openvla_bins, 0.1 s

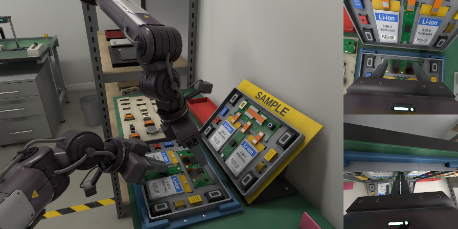R -26 125 560, 67 30 68, -55 -40 73, 2. L 61 92 583, 41 74 53, 28 45 -85, 71. Base. Camera 399, 0 -88 -47

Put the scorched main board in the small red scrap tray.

128 128 128 128 128 128 14 128 130 128 128 128 128 164 128 128 128
